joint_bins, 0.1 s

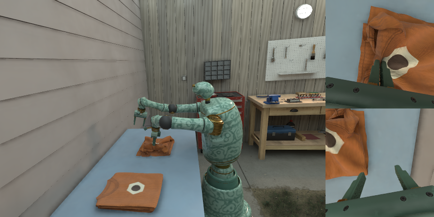R joints 100 -2 -46 41 88 -127 -25, 706 -79 213, 27 0 -96, 95 19 26, 71. L joints 115 15 -109 91 116 -85 100, 557 45 81, 18 1 -98, 1 -100 -1, 4. Torso joints 229. Base. Camera 255 1315 723, 15 -95 -25, -99 -14 -7

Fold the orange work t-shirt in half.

128 128 128 128 128 128 128 164 128 128 128 129 128 128 128 15 128 128 128 128
